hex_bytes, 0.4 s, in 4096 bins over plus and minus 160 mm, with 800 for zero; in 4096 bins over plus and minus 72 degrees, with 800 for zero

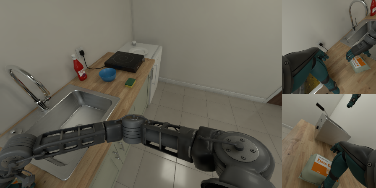R -447 511 4, -16 98 -12, -70 -20 -68, 96, tips 15 -21 118, 21 115 119, 4 115 120, -12 116 116. L -455 303 -164, 0 100 0, 87 0 -50, 96, tips 15 12 123, 21 -106 124, 4 -106 125, -13 -107 122. Base. Head -60 45. Camera 680, 0 71 71, 100 0 0

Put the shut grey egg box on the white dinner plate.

86E8B582D8008067E400080080080080080080080080080080080080080080080080080080000080080080080080080080080080080080080080E7D37D7800800
